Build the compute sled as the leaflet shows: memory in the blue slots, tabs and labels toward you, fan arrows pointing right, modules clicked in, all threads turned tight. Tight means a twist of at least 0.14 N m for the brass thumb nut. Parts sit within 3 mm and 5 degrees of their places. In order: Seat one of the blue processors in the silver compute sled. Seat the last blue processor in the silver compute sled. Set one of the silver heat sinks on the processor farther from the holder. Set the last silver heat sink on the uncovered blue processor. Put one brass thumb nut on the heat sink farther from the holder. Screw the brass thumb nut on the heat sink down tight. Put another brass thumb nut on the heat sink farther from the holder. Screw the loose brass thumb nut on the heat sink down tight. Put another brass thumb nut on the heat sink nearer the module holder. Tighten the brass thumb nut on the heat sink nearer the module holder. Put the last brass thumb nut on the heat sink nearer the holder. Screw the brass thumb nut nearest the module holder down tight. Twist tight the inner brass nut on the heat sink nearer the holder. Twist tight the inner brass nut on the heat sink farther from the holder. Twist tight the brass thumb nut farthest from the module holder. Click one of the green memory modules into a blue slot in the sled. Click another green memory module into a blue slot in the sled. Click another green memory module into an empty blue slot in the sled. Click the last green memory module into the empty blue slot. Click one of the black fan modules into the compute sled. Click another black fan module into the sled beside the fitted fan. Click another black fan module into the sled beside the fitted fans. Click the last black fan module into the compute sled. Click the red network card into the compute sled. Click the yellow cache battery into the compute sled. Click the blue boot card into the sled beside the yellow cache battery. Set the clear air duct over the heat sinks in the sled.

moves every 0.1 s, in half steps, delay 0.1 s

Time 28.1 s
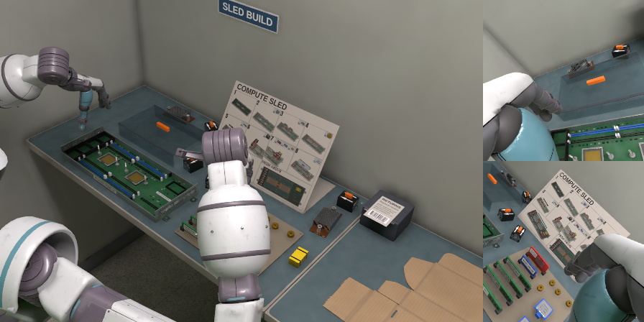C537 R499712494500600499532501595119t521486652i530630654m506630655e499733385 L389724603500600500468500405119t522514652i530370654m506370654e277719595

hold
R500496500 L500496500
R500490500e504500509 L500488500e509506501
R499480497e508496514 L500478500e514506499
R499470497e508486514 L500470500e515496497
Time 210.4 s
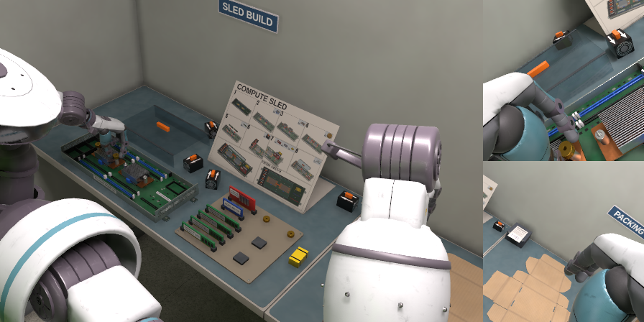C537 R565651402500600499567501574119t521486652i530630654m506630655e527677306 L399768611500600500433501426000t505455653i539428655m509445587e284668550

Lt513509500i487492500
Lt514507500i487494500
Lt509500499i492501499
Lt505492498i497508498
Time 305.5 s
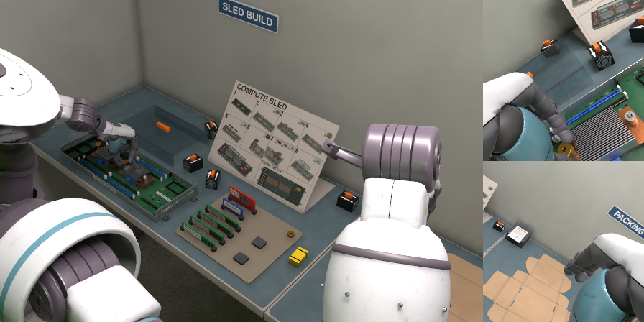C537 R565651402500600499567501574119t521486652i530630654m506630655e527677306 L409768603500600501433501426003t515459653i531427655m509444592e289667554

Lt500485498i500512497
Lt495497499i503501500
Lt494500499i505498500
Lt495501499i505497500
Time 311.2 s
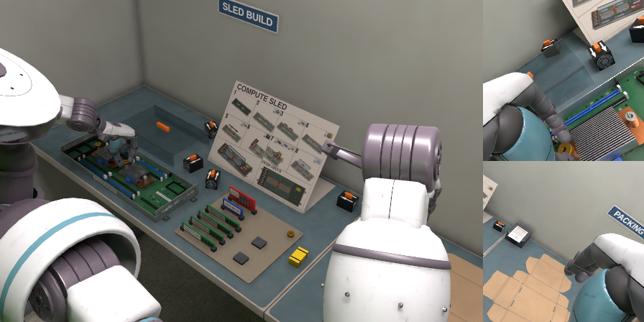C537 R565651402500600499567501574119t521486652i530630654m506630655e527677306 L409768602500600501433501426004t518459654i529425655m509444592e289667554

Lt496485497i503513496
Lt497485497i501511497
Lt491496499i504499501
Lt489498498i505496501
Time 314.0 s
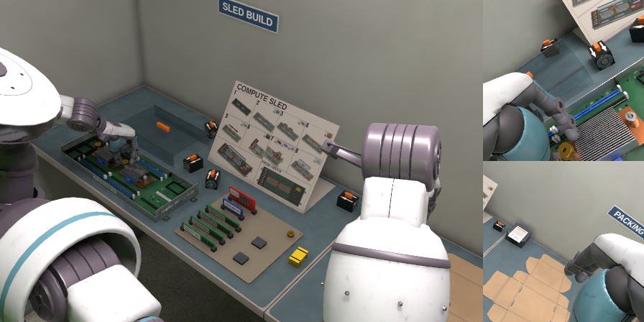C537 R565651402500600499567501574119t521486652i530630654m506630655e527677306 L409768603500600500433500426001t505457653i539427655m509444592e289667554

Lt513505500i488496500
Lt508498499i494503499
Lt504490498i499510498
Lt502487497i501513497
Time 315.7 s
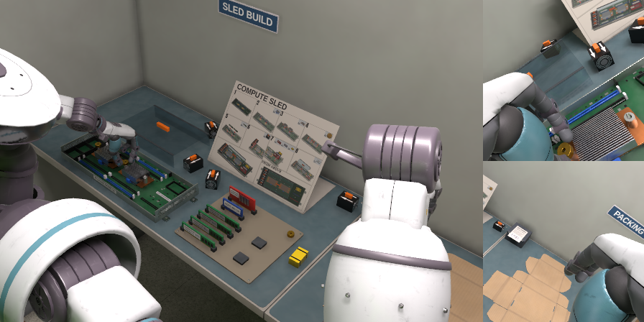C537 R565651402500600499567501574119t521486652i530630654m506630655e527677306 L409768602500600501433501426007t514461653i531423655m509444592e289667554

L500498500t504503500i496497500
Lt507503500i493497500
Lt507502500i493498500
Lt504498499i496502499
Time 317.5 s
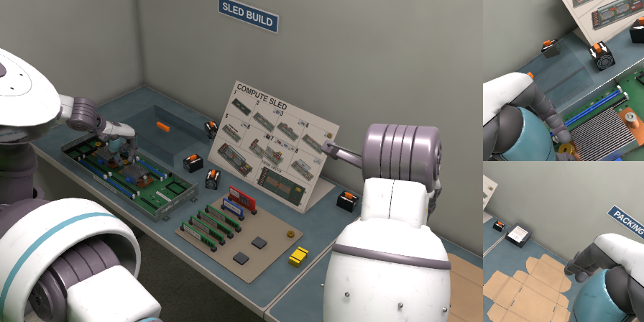C537 R565651402500600499567501574119t521486652i530630654m506630655e527677306 L409767603500600501433501425005t520459653i527424655m509444592e289667554

Lt499504500i501496500
Lt502503500i499497500
Lt504501500i497498500
Lt504501500i496499500
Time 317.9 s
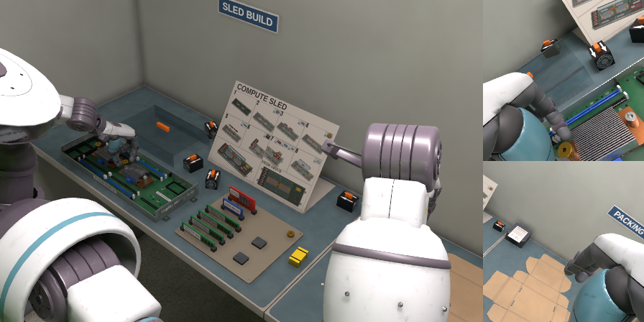C537 R565651402500600499567501574119t521486652i530630654m506630655e527677306 L409768603500600501433501426013t517465653i528419655m509444592e289667554

Lt503499500i497501500
Lt502494499i499506499
Lt502488498i500512498
Lt502486498i501514498
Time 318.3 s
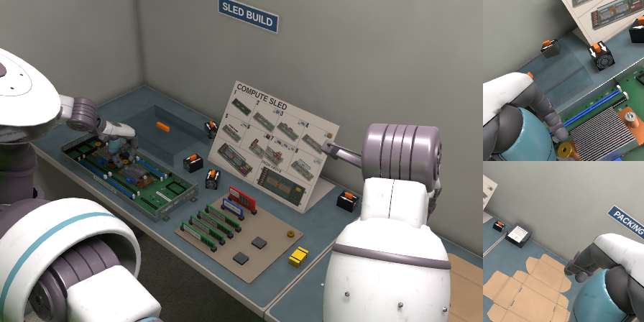C537 R565651402500600499567501574119t521486652i530630654m506630655e527677306 L409768603500600501433501426011t521464653i524420655m509444592e289667554

Lt498489498i501511498
hold
Li502510497
hold
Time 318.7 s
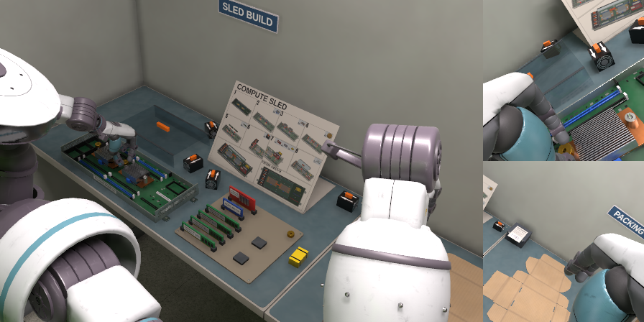C537 R565651402500600499567501574119t521486652i530630654m506630655e527677306 L409767603500600501433501426005t520460653i524425655m509444592e289667554

hold
Li502510497
hold
Lt499490497
Li502510497
Lt501493498i501507498
Lt500500499i501500499
Lt498506500i501494500
hold
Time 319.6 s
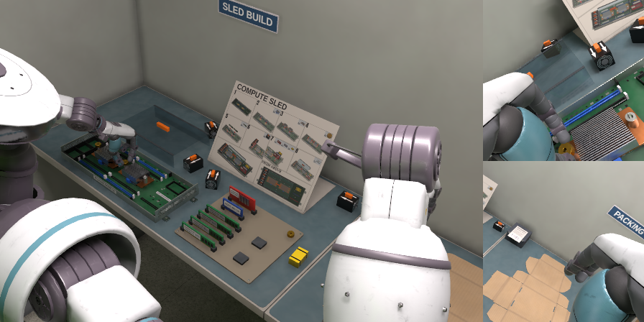C537 R565651402500600499567501574119t521486652i530630654m506630655e527677306 L409767603500600501433501426006t521460653i526423655m509444592e289667554

Lt499504500i499496500
Lt501502500
Lt502501500i498499500
Lt499500500i501500500
Lt500500501i499500500
Lt501500501i498500500m499501501
hold
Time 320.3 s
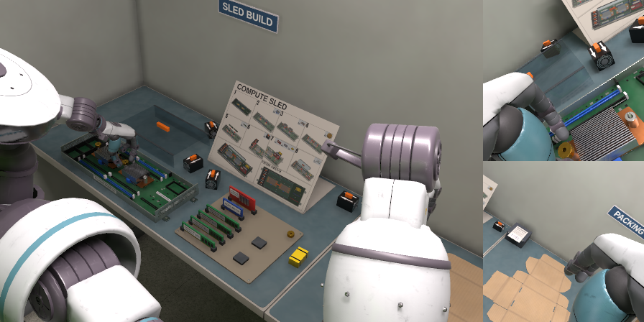C537 R565651402500600499567501574119t521486652i530630654m506630655e527677306 L409768603500600501433501426014t519465653i525418655m509444592e289667554

L500496500
L500488500
L500478500
L500466500
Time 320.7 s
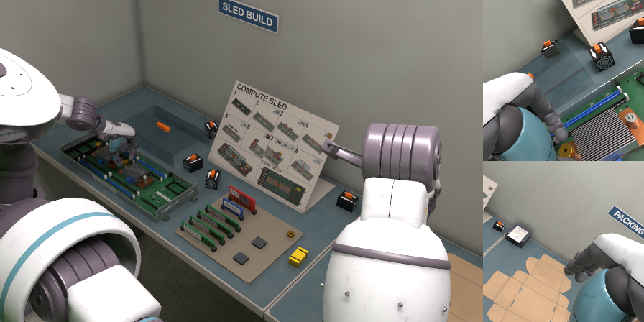C537 R565651402500600499567501574119t521486652i530630654m506630655e527677306 L409766603500600501433501426013t521465654i523418655m508445593e289667554

L500460500
L500466500
L500480500
L500492500
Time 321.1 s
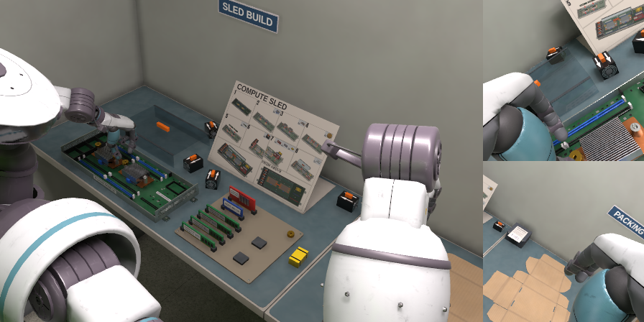C537 R565651402500600499567501574119t521486652i530630654m506630655e527677306 L409758603500600501433501426013t521465654i523418655m508445593e286666552

hold
hold
hold
L513500494t501502500i500498500
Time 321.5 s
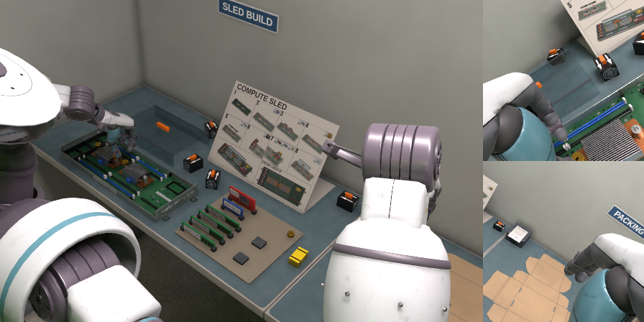C537 R565651402500600499567501574119t521486652i530630654m506630655e527677306 L409758603500600501433501426013t521465654i523418655m508445593e286666552

L530500485t500504500i499496500
L553502473
L570502462e559488539
L584500454
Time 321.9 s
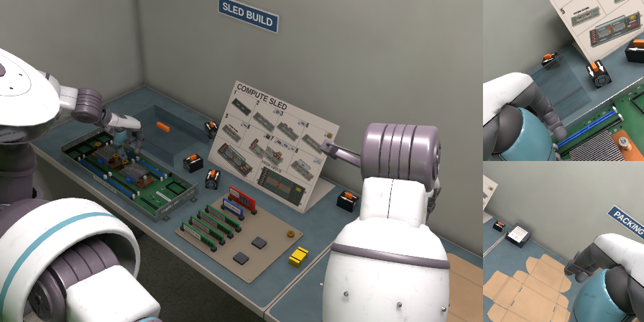C537 R565651402500600499567501574119t521486652i530630654m506630655e527676306 L419758597500600500433500426019t521469654i522415655m508445593e294665558

L592498454
L594502450499500502500
L595502448e597492544
L595500448e597490540
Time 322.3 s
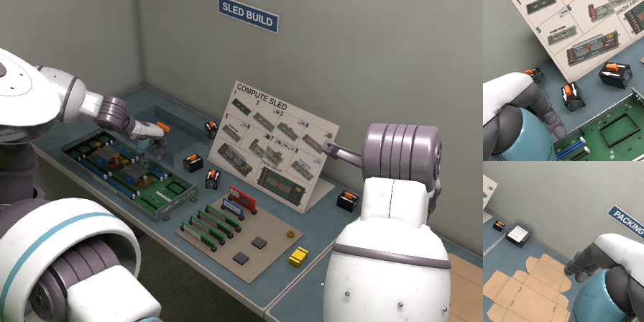C537 R565651402500600499567501574119t521486652i530630654m506630655e527676306 L439758586499600500433500426019t521469654i522415655m508445593e313663567

L594500450e598496534
L594502450e599500529
L594500450e603500525
L592502449e604502521
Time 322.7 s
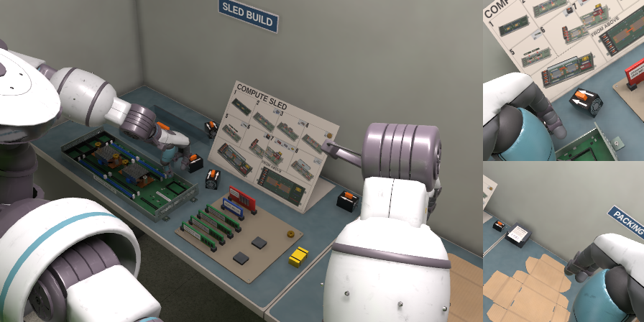C537 R565651402500600499567501574119t521486652i530630654m506630655e527676306 L460758576499600500433500426019t521469654i522415655m508445593e335663574

L594500450e607504515
L594500450e605504510
L595500448e605506506
L594500450e607506499
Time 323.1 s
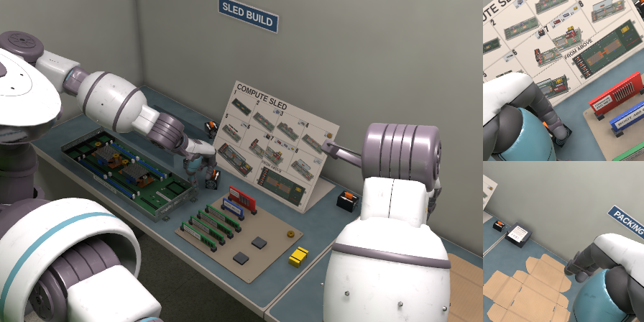C537 R565651402500600499567501574119t521486652i530630654m506630655e527676306 L478759566499600500433499425019t521469654i522415655m508445593e353663576

L594502450e605506494
L594500450e604506488
L592502449500500500500e603508486
L594502450e602510480
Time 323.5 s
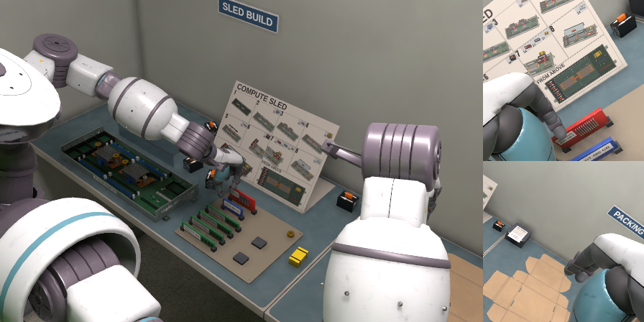C537 R565651402500600499567501574119t521486652i530630654m506630655e527676306 L498759555499600500433499426019t521469654i522415655m508445593e376664575

L594500450e600510475
L594498450e596508470
L592508449e596514466
L592512449e594518462
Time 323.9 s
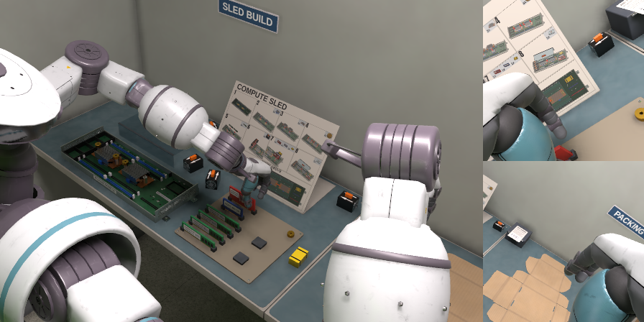C537 R565651402500600499567501574119t521486652i530630654m506630655e527676306 L519759544499600499433499426019t521469654i522415655m508445593e398666570

L590520453e589524459
L577532459e577530459
L561542466e560532463
L537542480e537530475
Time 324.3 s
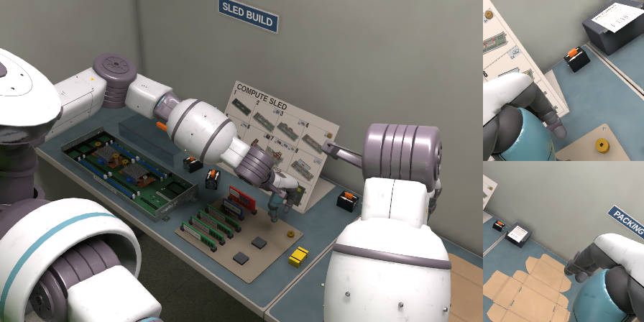C537 R565651402500600499567501574119t521486652i530630654m506630655e527676306 L538766533498600499433498425019t521469654i522415655m508445593e421673559

L516536493e517524487
L503520499
hold
hold
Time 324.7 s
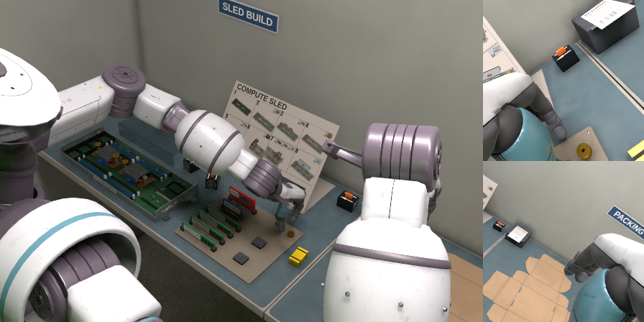C537 R565651402500600499567501574119t521486652i530630654m506630655e527676306 L540771532499600500433499425019t521469654i522415655m508445593e423676557

hold
L508508493
L515516486
L515522486
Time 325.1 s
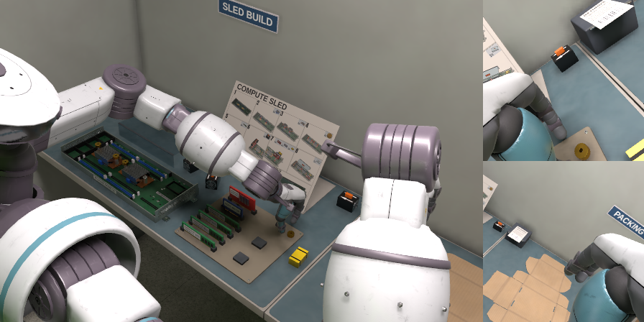C537 R565651402500600499567501574119t521486652i530630654m506630655e527676306 L542772531499600500433499425019t521469654i522415655m508445593e424677557

L510520490
L506518494
L501516498
L500512500
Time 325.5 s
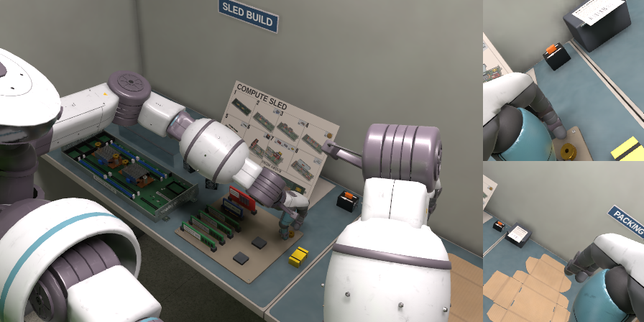C537 R565651402500600499567501574119t521486652i530630654m506630655e527676306 L544776529499600500433499426019t521469654i522415655m508445593e427680554

L500508500
hold
hold
L500502500t501494500i501504500
L500500500t501493500i501506500
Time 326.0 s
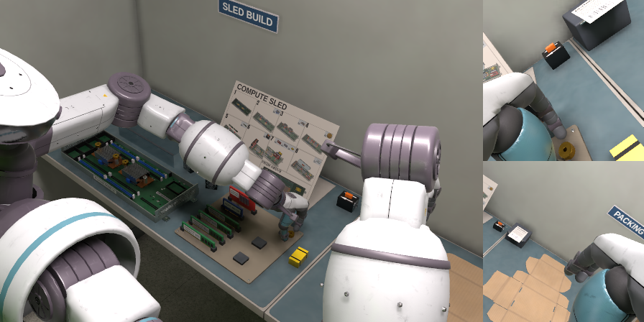C537 R565651402500600499567501574119t521486652i530630654m506630655e527676306 L543777529499600500433500425019t521469654i522415655m508445593e427681554

Lt500493500i501506500
Lt500494500i501506500
Lt500495500i501506500
Lt500495500i501506500
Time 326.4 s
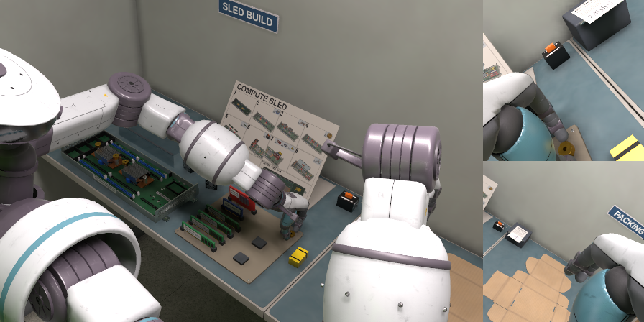C537 R565651402500600499567501574119t521486652i530630654m506630655e527677306 L544777529499600500433499425009t521462654i523420655m508445592e427681554

Lt500497499i500504499
Lt500494498i500506498m500500498
Lt501490497i501510497m501500496
Lt501490497
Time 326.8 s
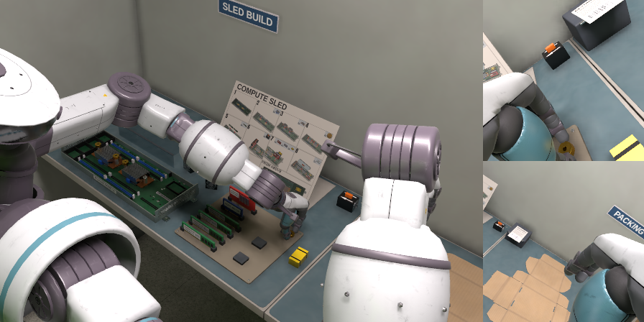C537 R565651402500600499567501574119t521486652i530630654m506630655e527677306 L544777529499600500433499425006t521460654i523422655m508445591e427681554

Lt502489497i502511497m500500496
Lm500500496
Lm500500496
Lm500500496
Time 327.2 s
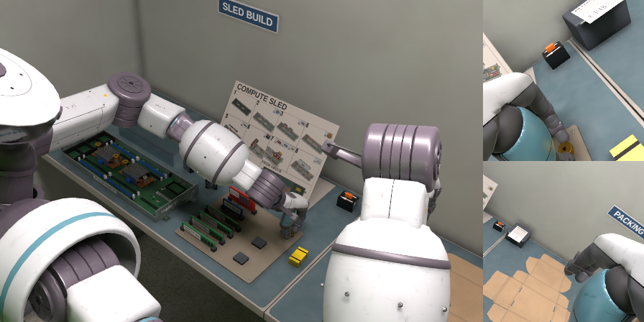C537 R565651402500600499567501574119t521486652i530630654m506630655e527677306 L543777529499600500433499425005t521459653i524423655m509445586e427681554

Lt502491498i501509498m500500496
L500500500m500500496
L500494500m500500496e503490499
L500486500i501509497m500499497e502484501
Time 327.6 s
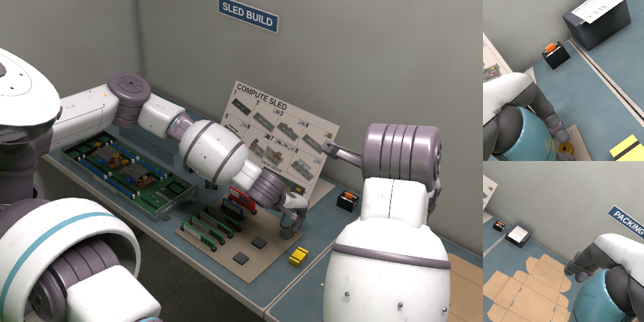C537 R565651402500600499567501574119t521486652i530630654m506630655e527676306 L543777529499600500433499425005t521460653i524423655m509445582e427681554

L500474500t502494498i501506498
L500470500t501495499m500500502
L502470501i500505499m500501503
L500480500m500501503
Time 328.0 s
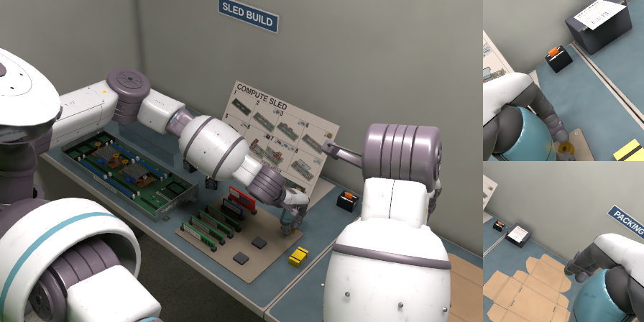C537 R565651402500600499567501574119t521486652i530630654m506630655e527676306 L544771529499600500433499425006t521460653i524423655m509445580e426677555

L500492500m500500502
hold
hold
hold
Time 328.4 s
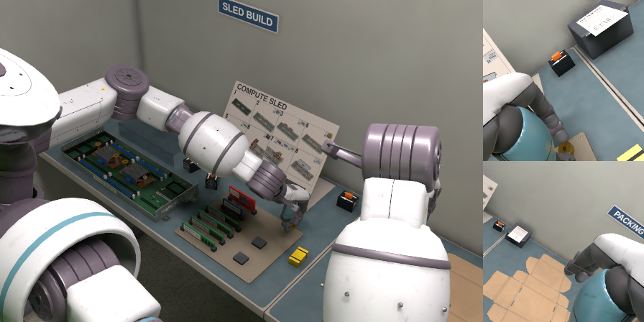C537 R565651402500600499567501574119t521486652i530630654m506630655e527676306 L544770530499600500433499426006t521460654i523422655m509445583e426677555

L495486501
L485474505
L463470516e467472525
L438476524e448472534
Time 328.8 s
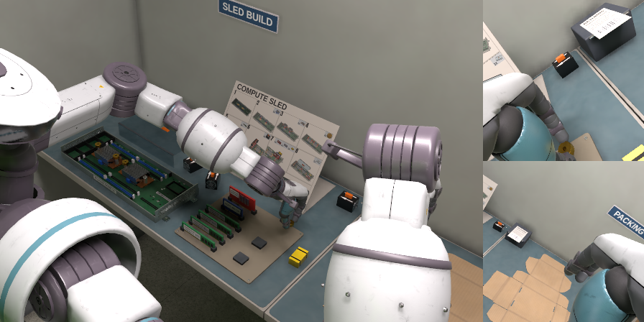C537 R565651402500600499567501574119t521486652i530630654m506630655e527676306 L541766530499600500433499426006t521460654i523422655m509445583e425675556

L420480535t502494498i501506498m500500501e428476544
L409486537t502493498i501507498e417482544
L404494539t502492498i501508498m500500499e411486541
L405492540t501491498i501509498m500500497e409484537
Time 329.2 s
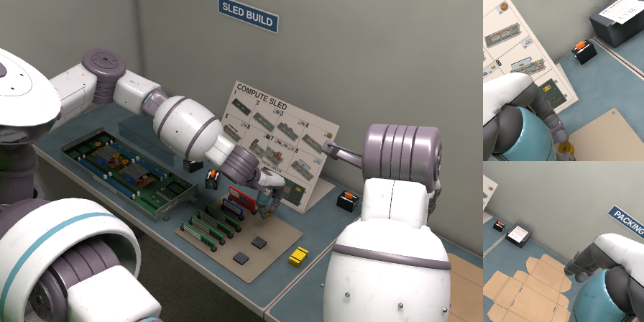C537 R565651402499600499567501574119t521486652i530630654m506630655e527677306 L523762538500600500433500425006t522460653i523422655m509445583e410670565

L406496538t501490498i501510498e408488535
L406496538i502511497m500499497e407490529
L407492541t502490497e403486525
L406492543e400486521
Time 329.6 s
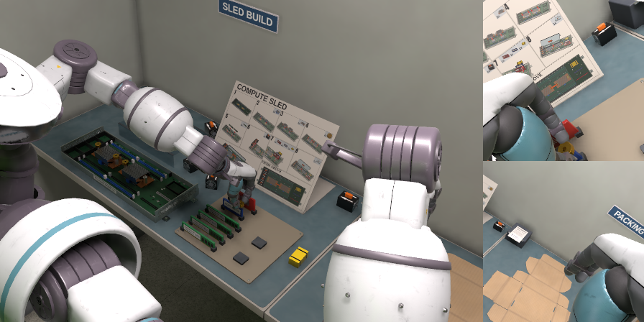C537 R565651402499600499567501574119t521486652i530630654m506630655e527677306 L503761546500600500433500426006t521460654i524423655m509444580e389667573

L406496543e399490515
L409494545e396490512
L410492547e395486506
L407498545e395492502
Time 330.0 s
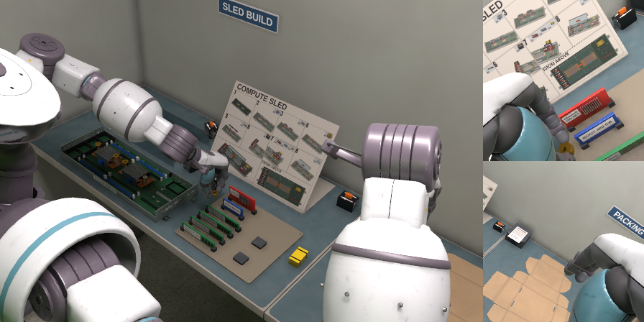C537 R565651402500600499567501574119t521486652i530630654m506630655e527677306 L483759556500600500433500426006t521460653i524424655m509444579e367665576

L411492546e394490496
L410494547e392492491
L411492550e393492485
L411494550e394494480
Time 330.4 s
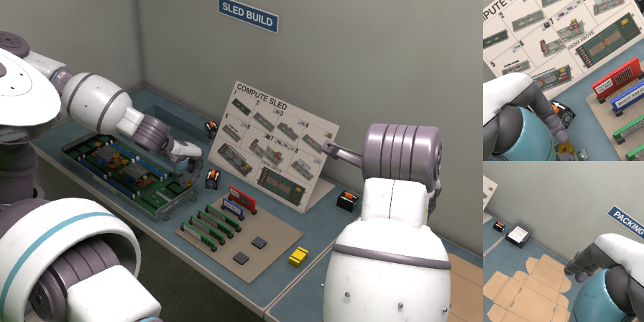C537 R565651402499600499567501574119t521486652i530630654m506630655e527677306 L463758566500600500433500426006t521460653i524424655m509444579e343663575

L412494553e397496475
L413496551e399498471
L414494552e402502466
L414502552e405504464
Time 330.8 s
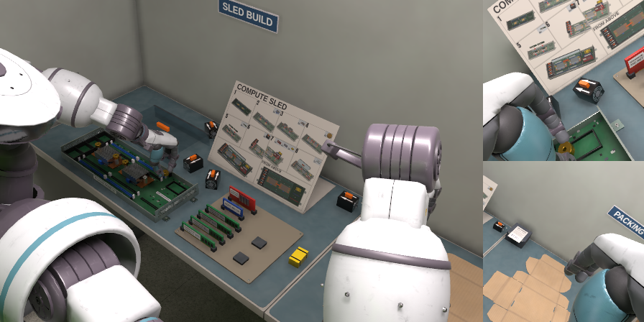C537 R565651402499600499567501574119t521486652i530630654m506630655e527677306 L444757577500600500433500426006t521460653i524424655m509444579e320662570

L423512545500500500500e421506466
L438526536e446512473
L464532523e473510487
L487530511e497506498
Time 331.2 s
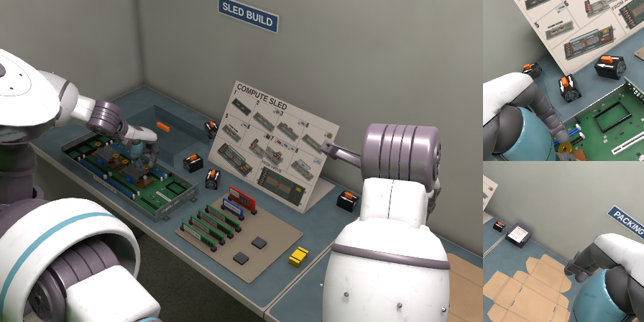C537 R565651402500600499567501574119t521486652i530630654m506630655e527677306 L428760586500600500433500426006t521460653i524424655m509444579e303664563

L499520502
hold
hold
hold
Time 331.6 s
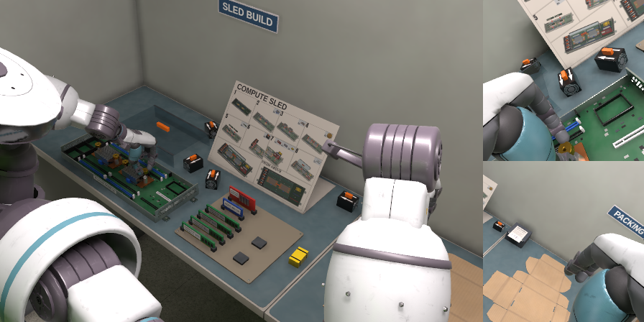C537 R565651402499600499567501574119t521486652i530630654m506630655e527677306 L428764587499600500433500426006t521460653i524424655m509444579e303665563

hold
hold
L500502500
L499506497t504489497i501509497
L499508497
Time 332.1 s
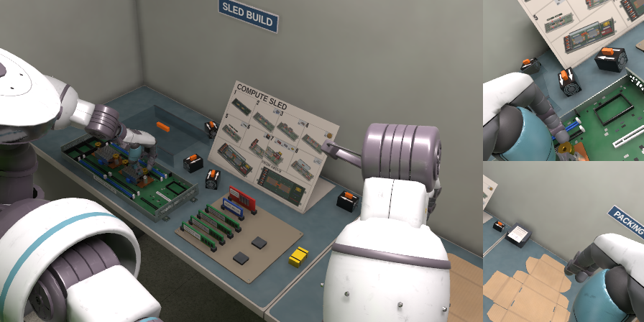C537 R565651402500600499567501574119t521486652i530630654m506630655e527677306 L427764587500600500433500426006t521460653i524424655m509444579e303665563

L498508499
L500506500
L500506500t501492498i501507498
L500506500t500495499i500505499m500501501
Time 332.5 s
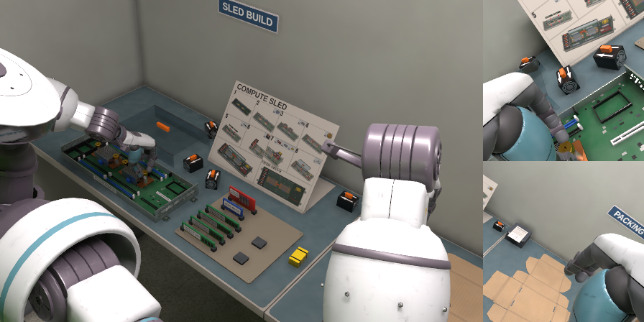C537 R565651402500600499567501574119t521486652i530630654m506630655e527677306 L427766586500600500433500426006t523460653i524423655m509444579e303666563

L500506500m500501503
L500504500
L500504500m500500503
hold
